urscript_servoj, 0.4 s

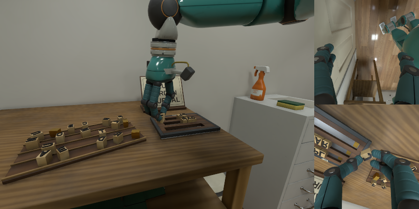R joints 69 91 -51 128 85 -83 -39, 408 -324 78, 12 -6 -99, -8 99 -7, 15, tips 0 -16 145, 12 17 147, -12 15 146. L joints -42 95 105 140 -47 109 -64, 194 339 275, 1 0 -100, -50 -87 -1, 126, tips 0 75 145, 12 -74 147, -12 -74 147. Torso joints 435. Base. Head -46 16. Camera 169 -67 200, 67 -69 -27, -72 -70 0
servoj([1.2045, 1.5922, -0.8827, 2.2295, 1.4765, -1.4457, -0.6733]) # right
rq_move(225) # right
set_thumb([0.000, -0.016, 0.145]) # right
set_index([0.012, 0.017, 0.147]) # right
set_middle([-0.012, 0.015, 0.146]) # right
servoj([-0.7378, 1.6588, 1.8342, 2.4363, -0.8241, 1.8937, -1.1177]) # left
rq_move(0) # left
set_thumb([0.000, 0.075, 0.145]) # left
set_index([0.012, -0.074, 0.147]) # left
set_middle([-0.012, -0.074, 0.147]) # left
set_torso([0.435])
set_base([0.000, 0.000, 0.0000])
set_head([-0.7995, 0.2762])

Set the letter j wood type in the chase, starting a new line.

servoj([0.9983, 1.9959, -0.9286, 2.2761, 1.5303, -1.0768, -1.4660]) # right
rq_move(254) # right
set_thumb([0.000, -0.012, 0.144]) # right
set_index([0.012, 0.011, 0.145]) # right
servoj([-0.7385, 1.6607, 1.8334, 2.4355, -0.8257, 1.8936, -1.1176]) # left
set_base([0.000, 0.000, 0.0001])
